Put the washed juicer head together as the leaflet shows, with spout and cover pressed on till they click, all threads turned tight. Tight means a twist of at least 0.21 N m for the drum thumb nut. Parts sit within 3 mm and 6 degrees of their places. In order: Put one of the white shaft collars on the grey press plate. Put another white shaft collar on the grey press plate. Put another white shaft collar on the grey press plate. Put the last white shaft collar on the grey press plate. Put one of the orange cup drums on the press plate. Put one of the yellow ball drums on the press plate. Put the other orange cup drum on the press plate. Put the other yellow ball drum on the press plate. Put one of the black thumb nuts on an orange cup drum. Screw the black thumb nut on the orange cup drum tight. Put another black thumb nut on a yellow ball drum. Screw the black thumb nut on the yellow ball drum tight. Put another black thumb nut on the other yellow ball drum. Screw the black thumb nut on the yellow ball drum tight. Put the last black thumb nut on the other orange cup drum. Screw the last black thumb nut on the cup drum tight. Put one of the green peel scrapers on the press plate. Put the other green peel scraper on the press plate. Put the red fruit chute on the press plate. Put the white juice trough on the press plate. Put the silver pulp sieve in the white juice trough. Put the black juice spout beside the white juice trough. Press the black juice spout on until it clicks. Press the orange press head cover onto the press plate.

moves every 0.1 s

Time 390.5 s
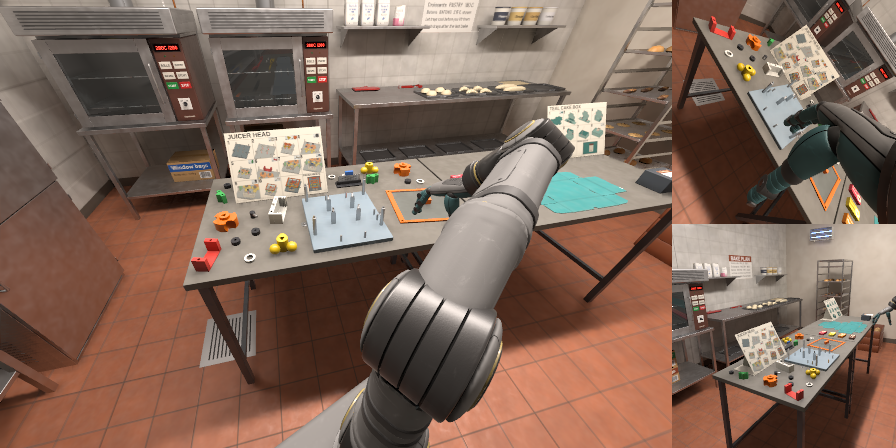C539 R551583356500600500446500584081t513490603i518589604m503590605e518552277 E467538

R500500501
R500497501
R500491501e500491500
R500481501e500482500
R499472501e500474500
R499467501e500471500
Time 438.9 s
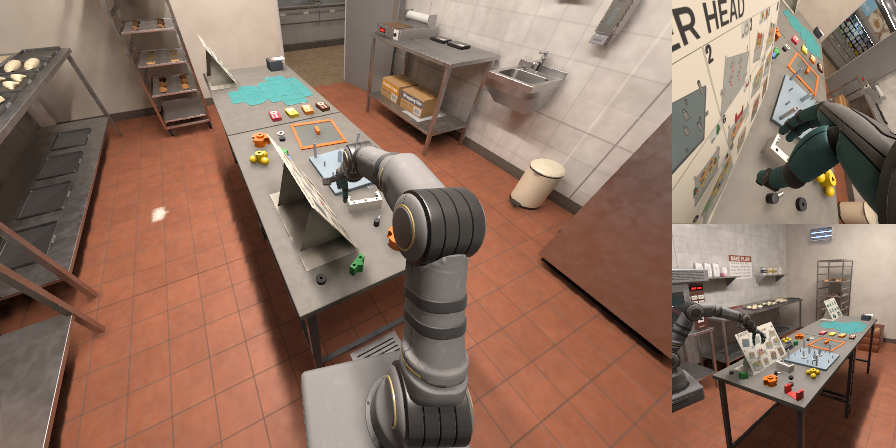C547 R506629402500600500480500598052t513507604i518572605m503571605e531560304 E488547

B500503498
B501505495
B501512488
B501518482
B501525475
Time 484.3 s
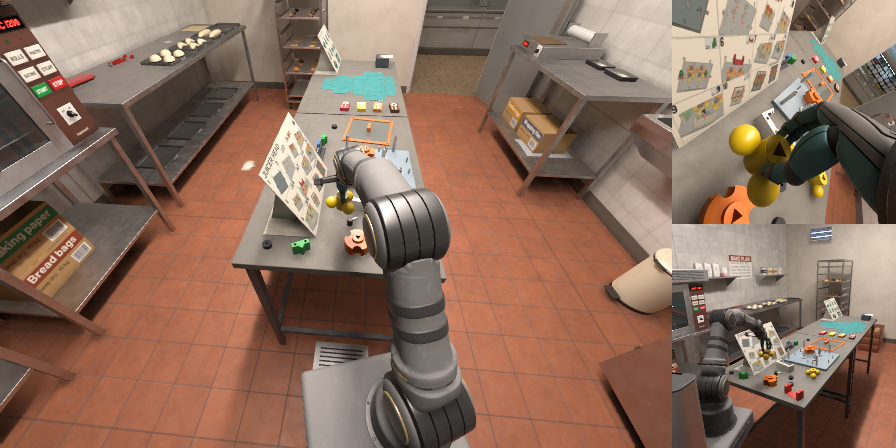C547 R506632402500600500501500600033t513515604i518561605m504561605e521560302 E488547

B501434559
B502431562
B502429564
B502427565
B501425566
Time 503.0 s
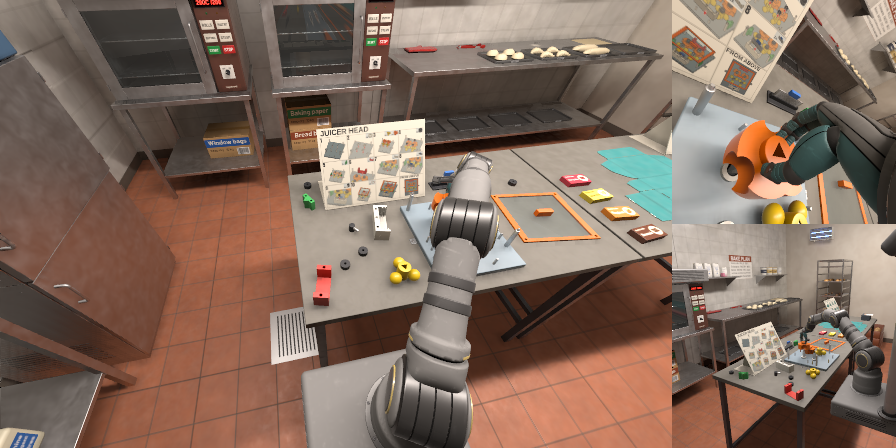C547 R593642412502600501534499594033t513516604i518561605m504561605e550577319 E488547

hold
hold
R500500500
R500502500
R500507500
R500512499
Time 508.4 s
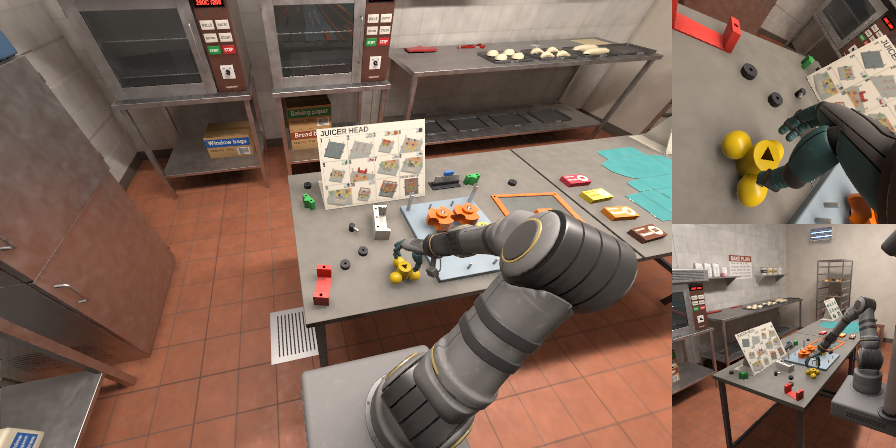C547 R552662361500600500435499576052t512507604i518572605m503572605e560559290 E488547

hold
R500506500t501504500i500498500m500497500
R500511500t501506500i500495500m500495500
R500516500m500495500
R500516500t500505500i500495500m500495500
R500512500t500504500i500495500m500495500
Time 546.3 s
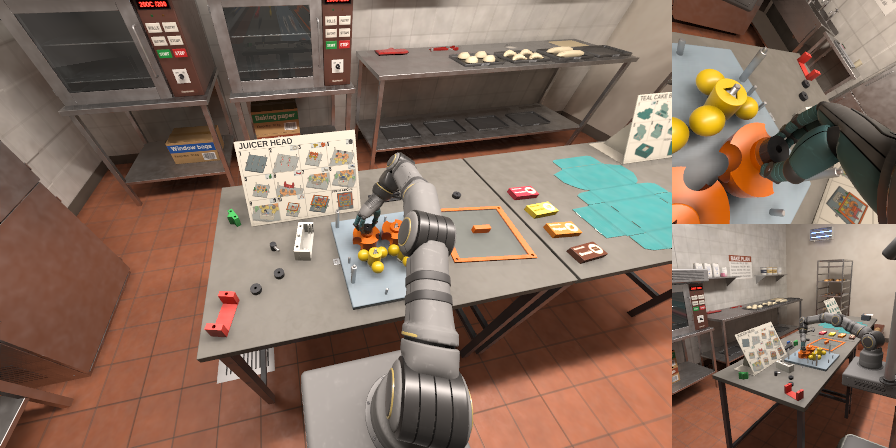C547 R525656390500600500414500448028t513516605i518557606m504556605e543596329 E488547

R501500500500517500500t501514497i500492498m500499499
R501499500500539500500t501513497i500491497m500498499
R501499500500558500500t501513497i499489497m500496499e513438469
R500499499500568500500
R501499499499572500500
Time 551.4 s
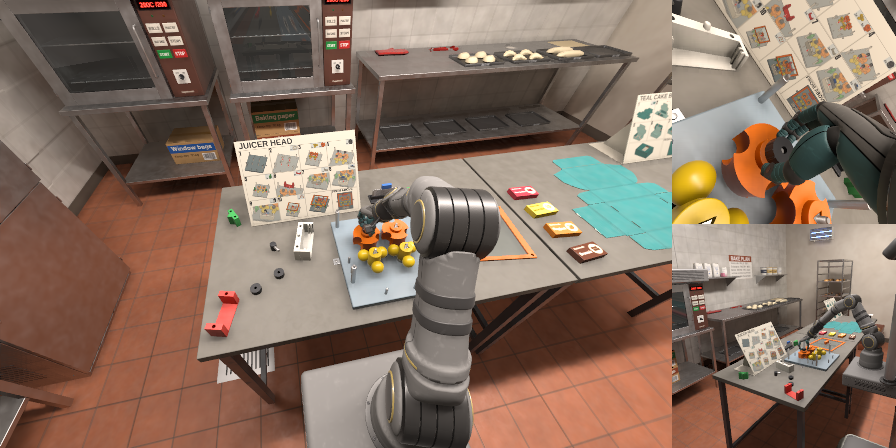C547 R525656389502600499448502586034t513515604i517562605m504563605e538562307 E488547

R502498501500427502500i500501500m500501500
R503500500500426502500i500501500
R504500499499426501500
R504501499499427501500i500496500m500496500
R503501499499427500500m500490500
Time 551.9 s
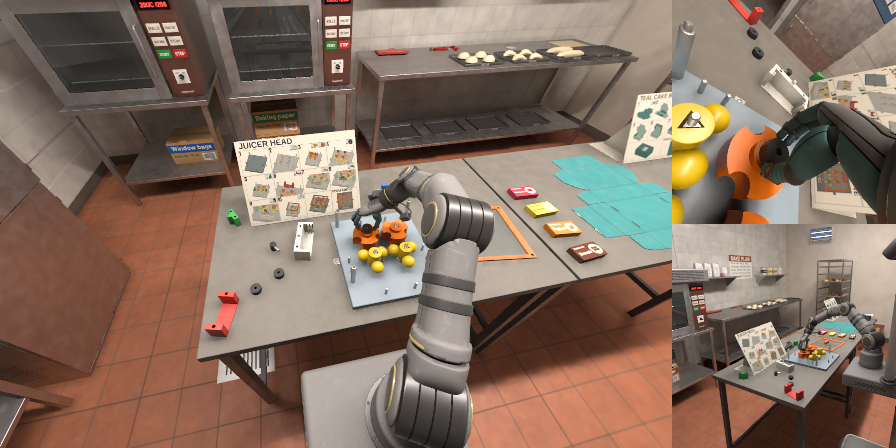C547 R525655390500600501400500503035t513515604i517562605m504563605e547578320 E488547

R503502499499436500500i500496500m500496500
R503501499499456500500i500496500m500495500
Ri500496500m500497500
Rt500501500i500501500m499500500
R501500499500506500500t500505499i500498499m500500499
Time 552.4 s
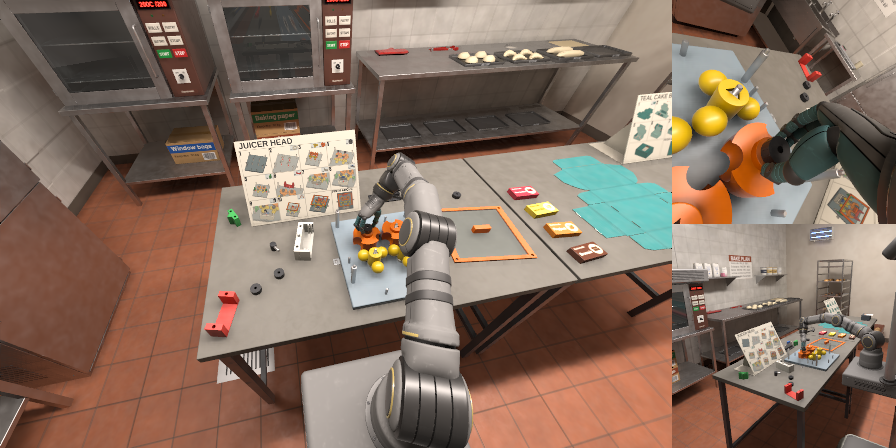C547 R526656390500600500415500448029t513515604i517558605m503556605e543596329 E488547

R501499500500528500500t501510499i500495499m500498499
R500499500500549500500t501513498i500492498m500496499e513445474
R500499500500564500500t501511498m500496499
R500499499500571500500t501512498i500491498m500495499
R500499499500573500500t501513497
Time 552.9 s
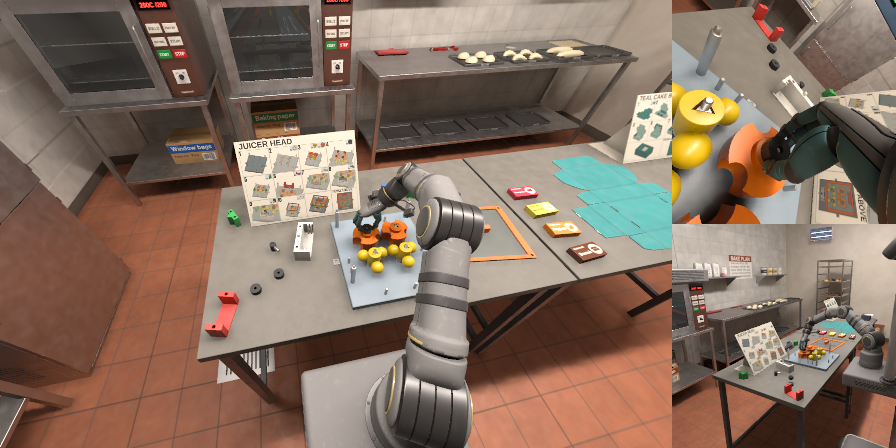C547 R525656390500600500400500504024t513519604i518557605m503555605e547579321 E488547

R500499499500574500500
R501499499499574500500t502514497
R501499499500572500500
R500500499500569500500
R500500499500565499500
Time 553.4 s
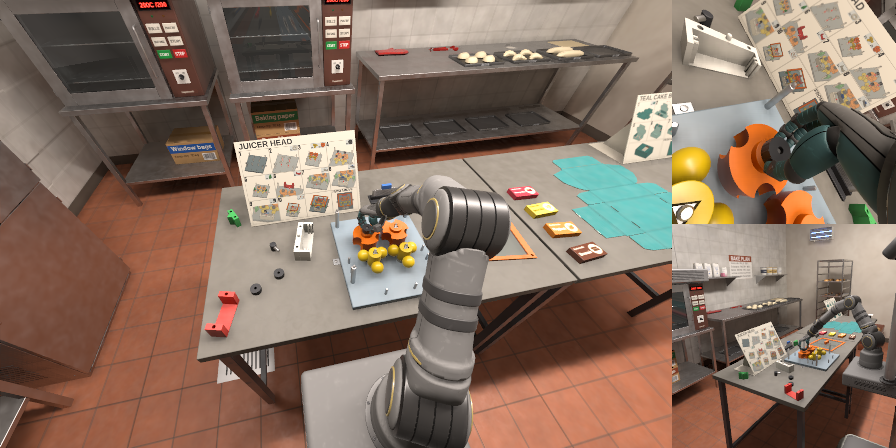C547 R525656390500600499448501585023t511520604i518556605m503555605e540562307 E488547

R500501499500559500500
R499501499500552500500e430500489
R499501500501548500500t504511497i499490497m501494498
R499501500500551499500e409525490
R500500501500556498500
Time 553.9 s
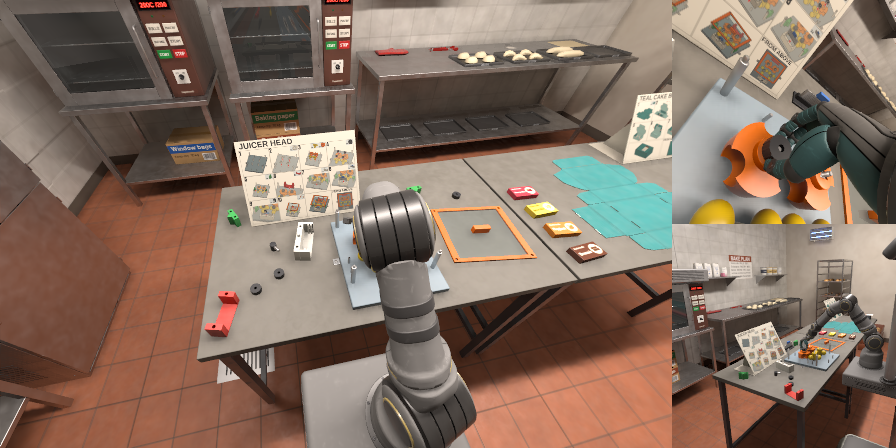C547 R526657390498600499519502598023t513521604i519558605m503556605e514562303 E488547

R499498501500563497500
R498497502501568497500
R497497502501571496500
R497497502501572497500t500513497i499491498m500497499
R498498501500573497500
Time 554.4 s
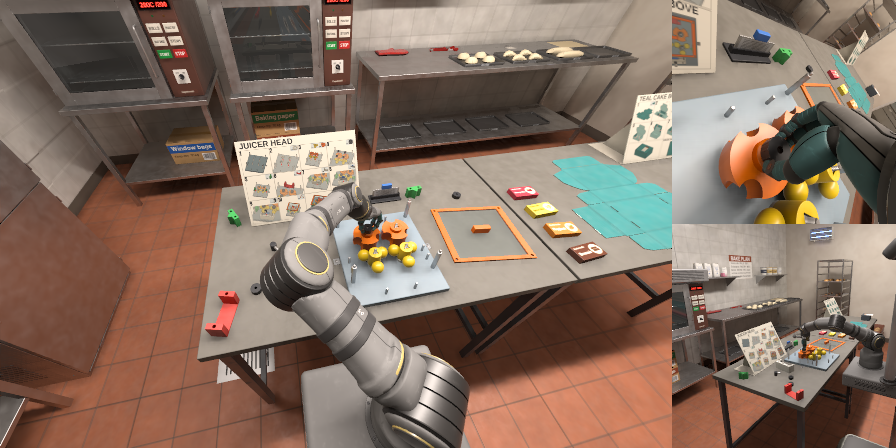C547 R526656390497600500589502546024t512519604i518556605m504555605e485587303 E488547

R498498501499573497500
R499499501498573498500t505513497i499492498
R499499501498573498500
R500499500498561498500t507512498m500494498
R500499499498540498500
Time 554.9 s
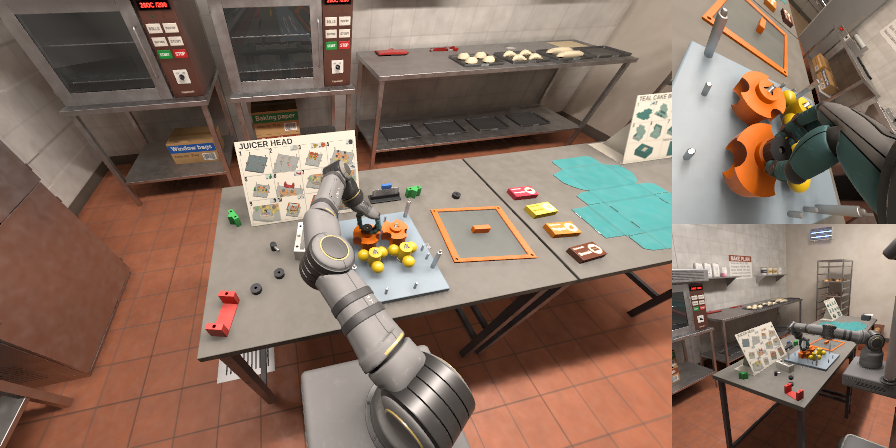C547 R526656391499600501588502453024t510521604i518558605m503557606e498604322 E488547

R500500500499508499500t504505499i500495499m500496499
R500500500499475500500t499500500i500499500m501500500e471493479
R500499500499449500500t499499500i500501500m501501500
R499499500499434499500t499498500i500501500m501502500
R499499499499427498500t500498500i500502500m500502500
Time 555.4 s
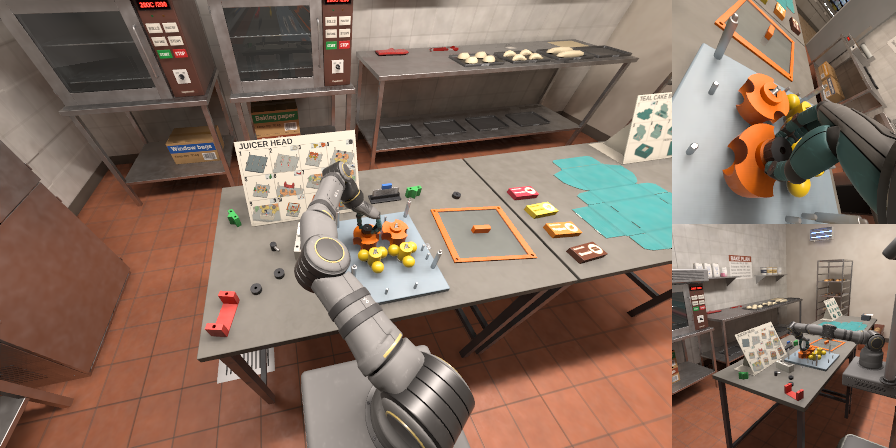C547 R526656391498600501597502476028t510519604i518559606m503559606e492601316 E488547

R499500498500425498500t500497500i500502500m500502500e467461448
R499500498500425498500i500503500m500503500
R500501497500425498500t501498500
R501501497500427498500t502499500m500502499
R501503497500429499500t502499500
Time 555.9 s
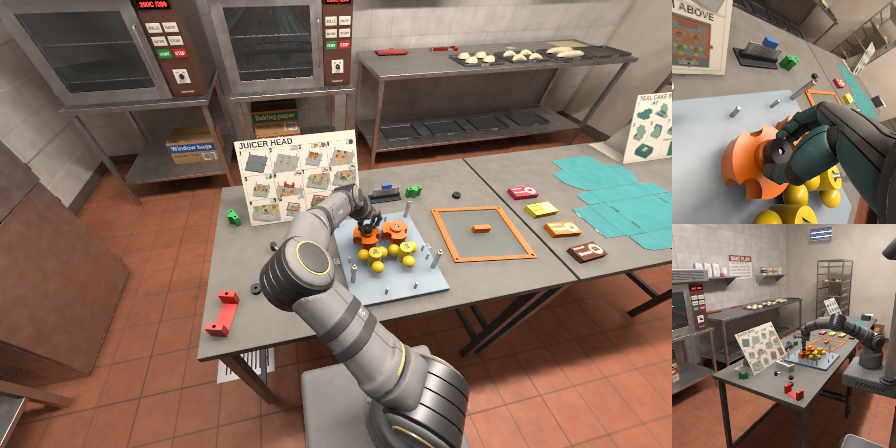C547 R526656390498600499573502568034t511516604i518563606m503563606e488580301 E488547

R500501499501433499500
R499497501502440499500e598447507
R498493502503446500500t501500500e593465506
R498491502503449500500e583481505
R499492502503447500500i500497499m501499500e576493507
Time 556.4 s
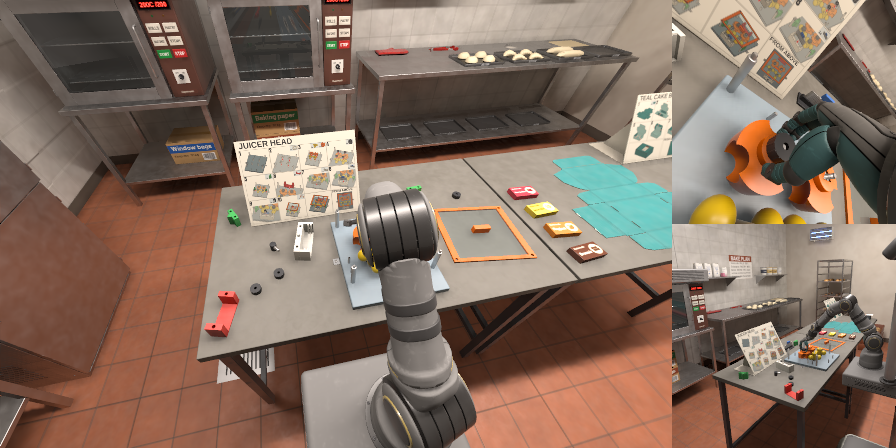C547 R525658389500600498501502600036t512516604i518565606m503564605e522561304 E488547

R500493502502442501500e568503510
R501495502502436502500i500497499e557513516
R501496502501431502500i500499500
R502498502501428503500i500501500
R502499501500427502500
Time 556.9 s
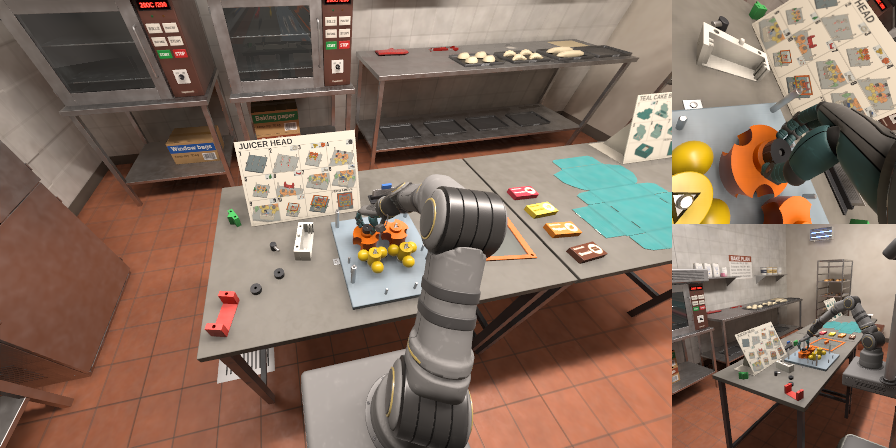C547 R525656390501600500426501567034t513516604i518562605m504563605e542565310 E488547

R503500500500427502500
R503501499499427501500i500499500m500499500
R503501499499427500500t499500500i500493500m500495500
R503501499499428500500i500491500
R503501499499445500500i500496500m499495500
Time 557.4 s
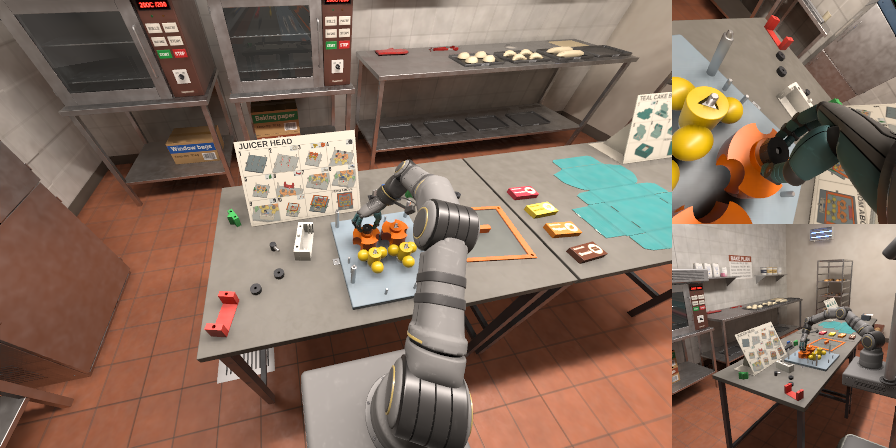C547 R525656390500600501403500474031t513515604i518558605m504559605e546586325 E488547

R503501498499467500500i500501500m499495500
Rt500501500i500499500m499500500
Rt501505500i500496500m500500499
Rt501510499i499493499m501499499
Rt501513498i499491498m501496499
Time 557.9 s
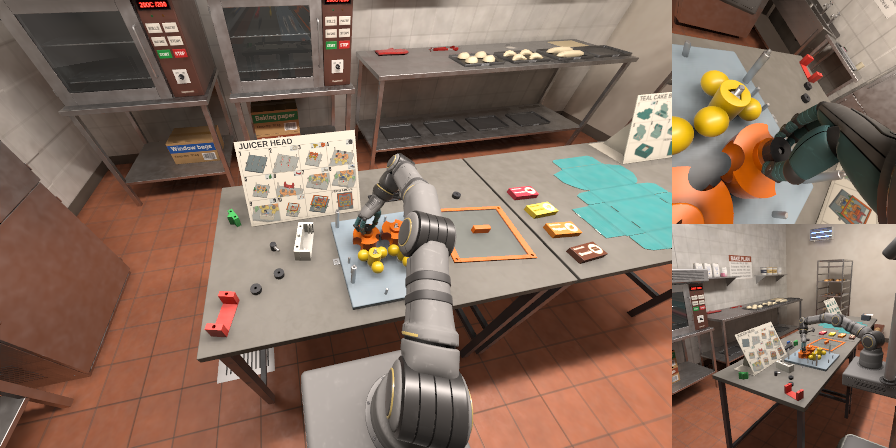C547 R526656389500600500415500447026t513518604i518557606m503557605e543596329 E488547

R501499501500502500500
R500499501500518500500t501512497i500489497m500494499
R500499501500539500500t501510498i500490498m500495499
R500499500500558500500t501508498i500491498m500496499
R500499500500568500500t501510498i499491498e508435462
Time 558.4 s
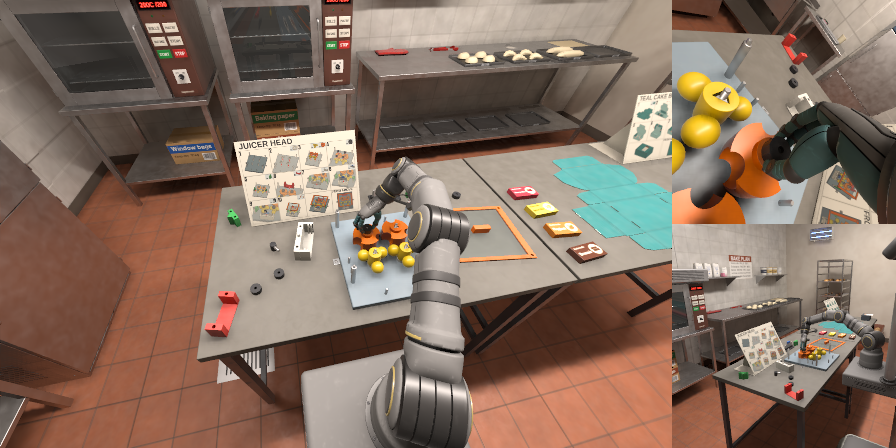C547 R525656390500600500403500475024t513519604i518556606m503556605e546586325 E488547

R500499500500573500500t500512497i499490497
R501499500500574500500t501513497m500496499
R501499500500574500500t501514497m500497499
R501499500500574499500
R501499499500571499500
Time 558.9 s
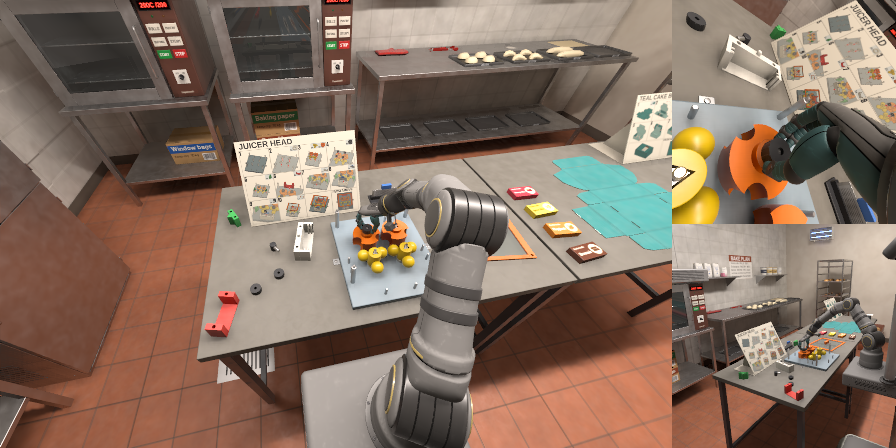C547 R525657390500600499426500567024t512518604i518555605m503555605e543566310 E488547

R501500499500567499500
R501500499500561500500
R501500499500555500500
R501500500501550500500e425505490
R500501500500549499500t503511497i499489497m500494498e415517490
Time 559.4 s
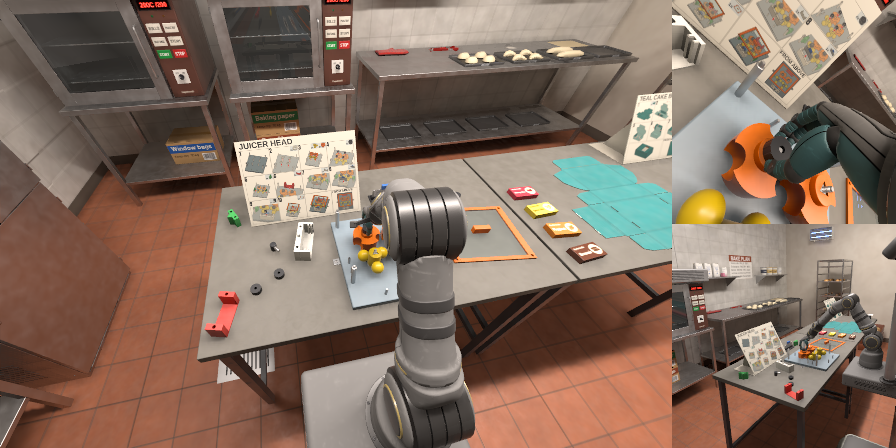C547 R526657390499600498499502600024t512521604i518557606m503557605e524560304 E488547

R501501500500554498500
R501500501500560498500
R500498501500566497500
R499498501500569497500
R499497501500572496500t500513497i499490498m501497499
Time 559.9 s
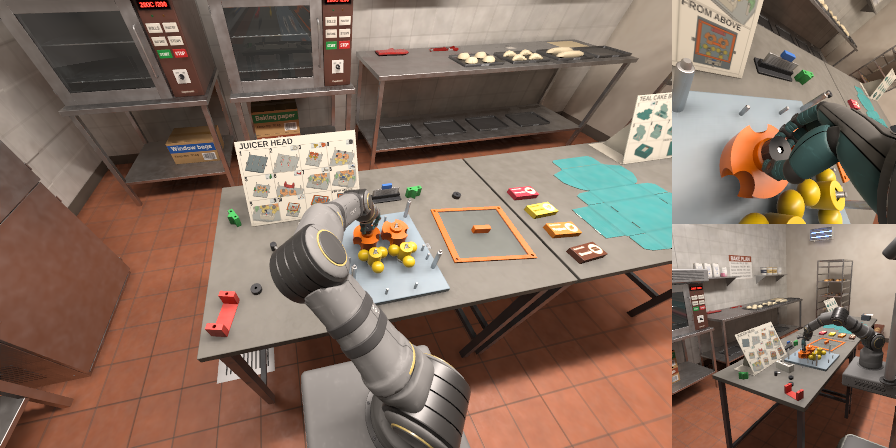C547 R526657390497600499572503570024t514519604i518556605m503555605e489579301 E488547

R499498500500573497500
R499498500500573497500
R500499500499573498500
R500499500498573498500t504513497
R500499500498570499500
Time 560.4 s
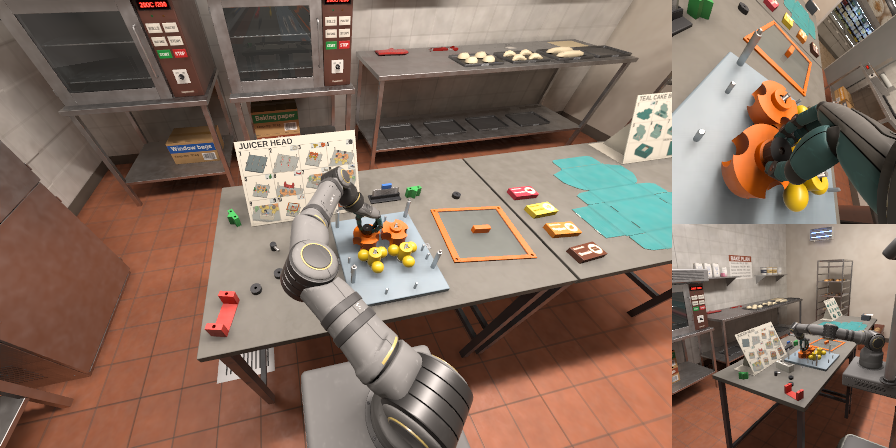C547 R526657391499600501598502479024t510520604i518556606m503557605e491601316 E488547

R500499499498552499500t506512498m500494498
R499499499499526499500t505509499i499492498m500495499
R499499499499490499500t501503499i500497499m500498499
R499500500499460500500t499499500i500501500m500501500
R498499500499440500500t499498500i500501500m500502500e443478453
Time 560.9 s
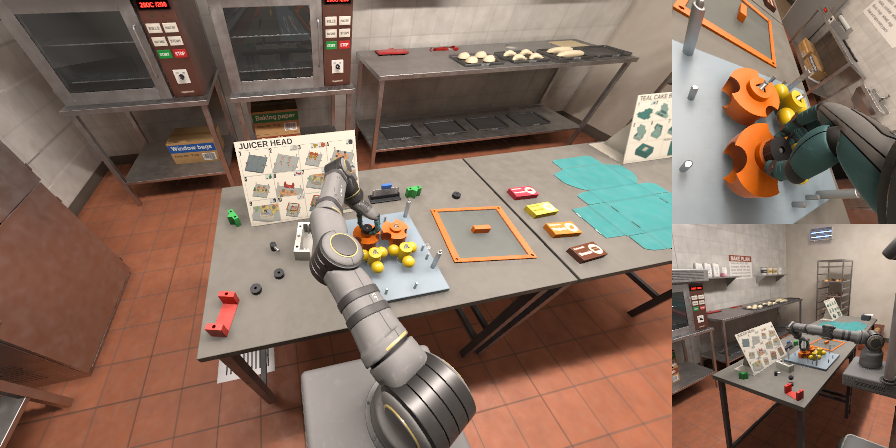C547 R526657390500600501588501452026t511520604i518558606m503558606e498604322 E488547

R499499500499430500500t499498500i500501500m500502500
R499499499500426499500t499497500i500501500m501502500
R500499499500425498500t500496500i500503500m501503500
R500500498500425498500t500498500m501503500
R500501497500426498500t501499500i500504499
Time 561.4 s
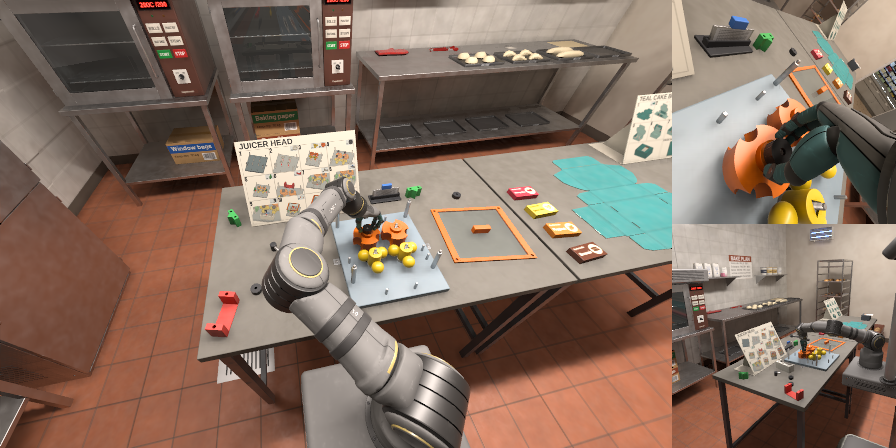C547 R526656391498600500590502544034t510516604i518562606m504562606e485589303 E488547

R501502497500428499500t502500500
R500502497501430499500i499501499m500500499
R499499499502437499500t502500500e595439506
R498495501503443500500e596457506
R498492502503449500500i500499500e588475506
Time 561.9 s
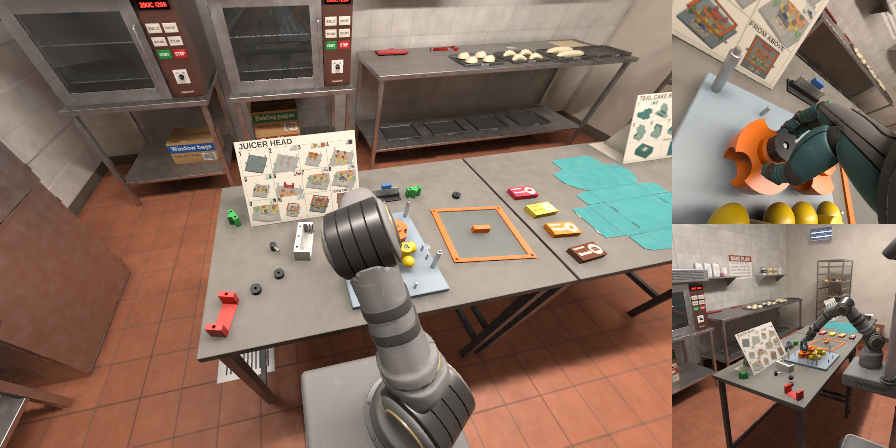C547 R525659389499600497521503598037t512516604i518566605m504565605e512563303 E488547

R499492502502449500500t501505500i500496500m500498500e581488507
R500493502502445500500t501510498i500493499m500496499e574499509
R500494502502439501500t501513498i500491499m500494499e563509513
R501495503502433502500t501506499i500496499m500497499
R501497503501429503500t500504500i500498500m500497500
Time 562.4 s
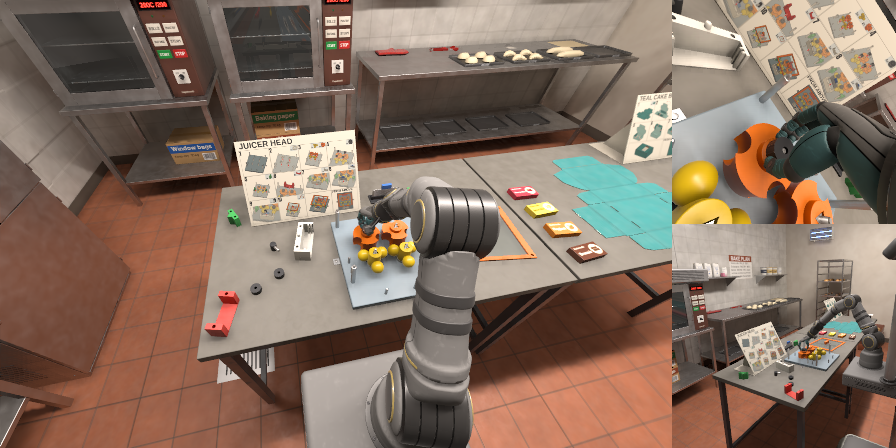C547 R525657389502600499448502586025t514522604i518559604m504561605e539562307 E488547

R502498503500427502500t498498501i500502501m500500501
R503499502500427502500t497495501i500503501m500501501
R504499501500426501500t495495500i500504501m500503501
R504500500499426501500t496502499i500496500m500496500
R504501500499426500500t497503499m500495500
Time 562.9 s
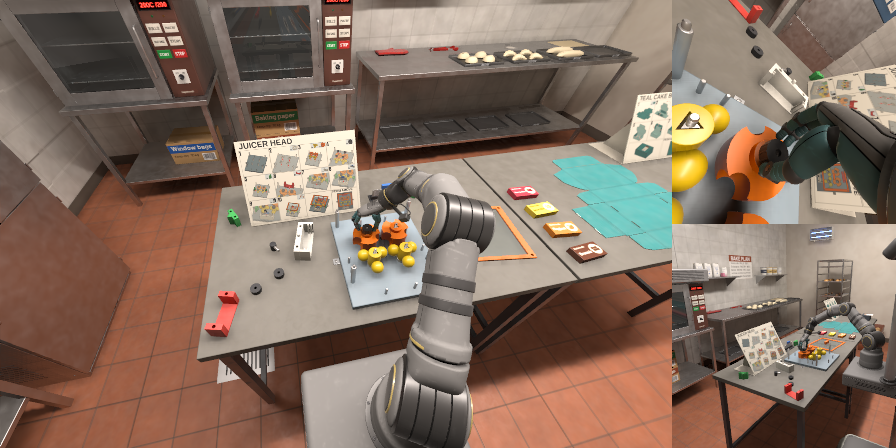C547 R525656390500600501400500504034t513515605i518561606m504562606e547578320 E488547

R504502499498435500500t499502500i500494500m500494500
R503502498498456500500m500497500
Rt500506499i500497499m500500499
R503501498499491499500t501511498i500494498m500499499
R502501499500505499500
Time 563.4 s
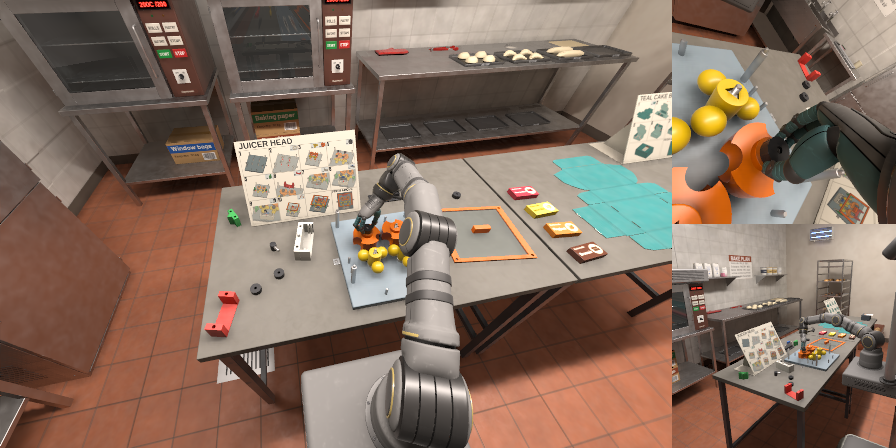C547 R525656390499600500414500448025t512519604i518557605m504556605e543596329 E488547

R501500500500527499500t501507499i500495499
R500500499500549500500t501507499i500494499
R500499499500564500500t502509498i499493498m500498499e512436465
R500500499500571500500t502507499i499494499
R500500499500573500500t502509498i499494498
